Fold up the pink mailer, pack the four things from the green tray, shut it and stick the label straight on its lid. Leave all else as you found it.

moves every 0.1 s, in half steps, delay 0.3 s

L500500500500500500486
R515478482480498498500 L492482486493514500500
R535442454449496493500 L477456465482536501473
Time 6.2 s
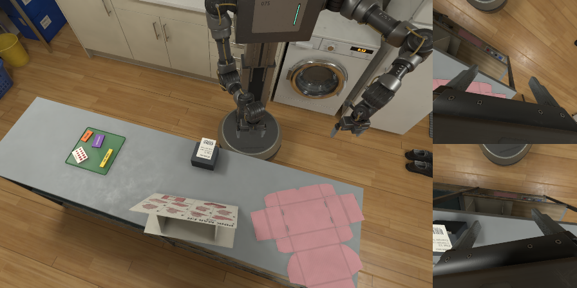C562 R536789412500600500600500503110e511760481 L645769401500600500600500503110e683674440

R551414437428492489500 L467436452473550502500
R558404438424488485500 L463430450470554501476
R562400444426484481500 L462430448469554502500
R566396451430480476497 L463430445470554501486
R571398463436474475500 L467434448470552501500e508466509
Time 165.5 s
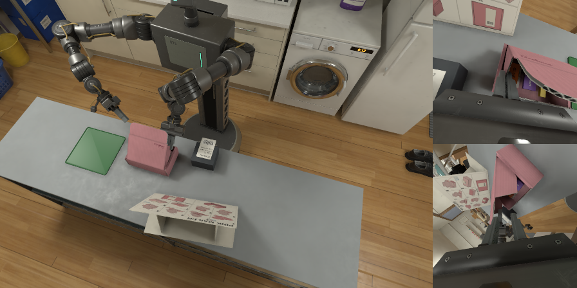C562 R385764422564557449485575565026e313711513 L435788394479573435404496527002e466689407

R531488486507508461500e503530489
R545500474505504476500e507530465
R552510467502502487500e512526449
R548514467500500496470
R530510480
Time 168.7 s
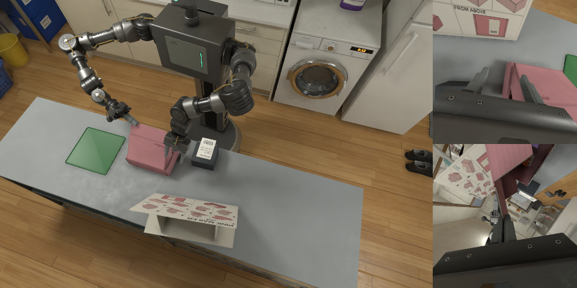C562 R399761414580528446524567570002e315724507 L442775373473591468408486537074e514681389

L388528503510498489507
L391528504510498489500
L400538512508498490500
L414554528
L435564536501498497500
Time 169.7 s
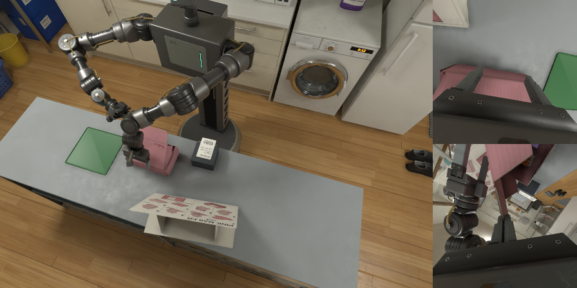C562 R399761415580527446524567570002e315724506 L397794376486598486406491534089e463703405

hold
hold
hold
R500510504482502506500
R501516509463502512500
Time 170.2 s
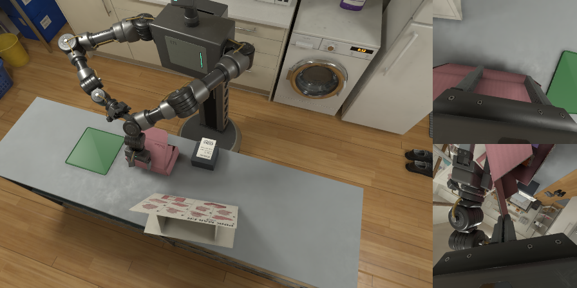C562 R399761415580528447523567570002e315724506 L397800377485598485406490533089e462708406

R503522512454502516500
R502522511451502515500
R500522507449502516500e504538514
R498522501451502515500e504534507
R499522498452502517500
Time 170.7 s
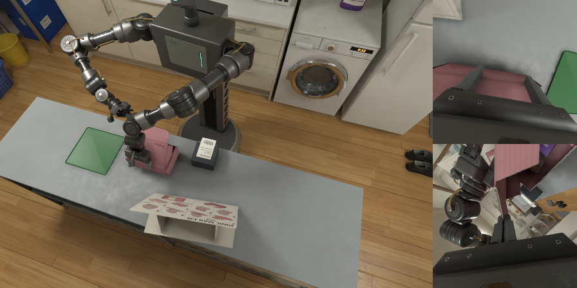C562 R400764417578520441517584551002e314728510 L397800377485598485406491533089e462708406

R498524497452502517500
R498524497452502517500
R498524497452502517500
R497522495452502517500
R497520490450502518500
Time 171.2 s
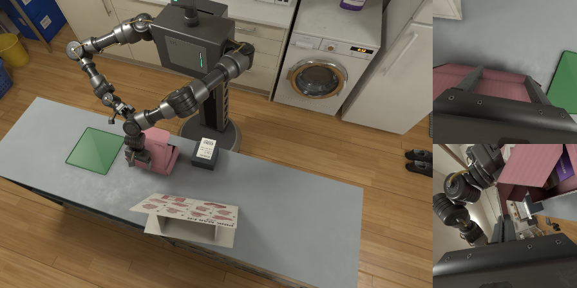C562 R400769418576504435504599510002e316738512 L397800377485598485406491533089e462708406

R496520489450502518500
R496520489452502517500e518530475
R497520490452502517500e520530474
R498520489458502516513
R497522488491502505500
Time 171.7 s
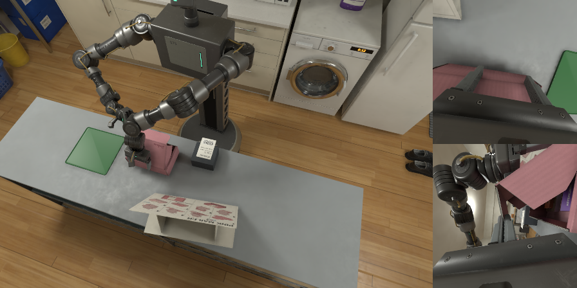C562 R400775417577486437490594467002e320749509 L397800377485598485406491533089e462708406

R497522488525502492519 L501498502500502500500
R497522490545500485500
R499516494547500486505
R498514497549500485500
R499514498549500485505
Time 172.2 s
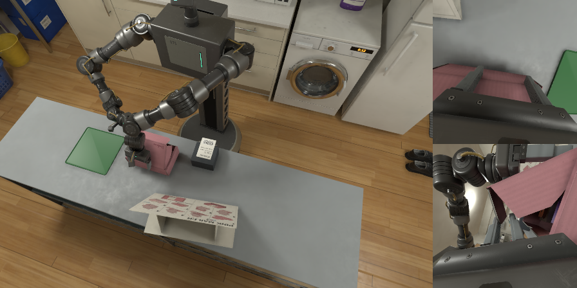C562 R399780414577483438487590458022e323754505 L397800377485598485406491534089e462708406

R498512501549500485500 L500500500497502502500
R499512503549502485505e488474503 L500500500491502505500e512500486
R500514504549502485500e489474502 L500498500488500507500
R500512504549500485507e491476501 L500498500487500505500
R502512508548500483500e493476500 L499498498485502506500
